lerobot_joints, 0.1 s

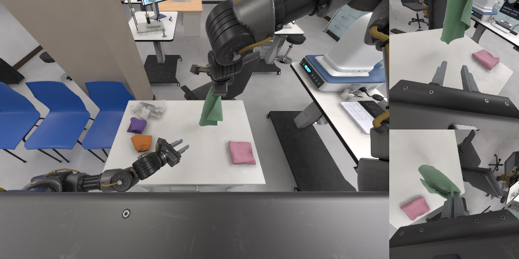R joints 121 6 -116 114 -70 -10 106, 555 -94 1176, 53 -8 -85, 85 0 53, 3. L joints 22 40 -83 128 27 -39 26, 398 54 964, 65 -64 -41, -70 -72 1, 34. Torso joints 861. Base. Camera 119 0 1542, 53 0 -85, 0 -100 0
{"right_j1.pos": 121.4, "right_j2.pos": 6.5, "right_j3.pos": -116.4, "right_j4.pos": 114.1, "right_j5.pos": -70.3, "right_j6.pos": -9.9, "right_j7.pos": 106.2, "right_grip.pos": 3, "left_j1.pos": 21.9, "left_j2.pos": 40.4, "left_j3.pos": -83.4, "left_j4.pos": 128.4, "left_j5.pos": 26.6, "left_j6.pos": -39.1, "left_j7.pos": 25.7, "left_grip.pos": 31, "t1.pos": 860.5, "forward.pos": 0.0, "left.pos": 0.0, "turn_left.pos": 0.0}

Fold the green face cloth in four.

{"right_j1.pos": 121.4, "right_j2.pos": 6.5, "right_j3.pos": -116.4, "right_j4.pos": 114.2, "right_j5.pos": -70.3, "right_j6.pos": -9.9, "right_j7.pos": 106.2, "right_grip.pos": 0, "left_j1.pos": 21.9, "left_j2.pos": 40.4, "left_j3.pos": -83.4, "left_j4.pos": 128.4, "left_j5.pos": 26.7, "left_j6.pos": -39.0, "left_j7.pos": 25.7, "left_grip.pos": 31, "t1.pos": 860.5, "forward.pos": 0.1, "left.pos": 0.0, "turn_left.pos": 0.0}
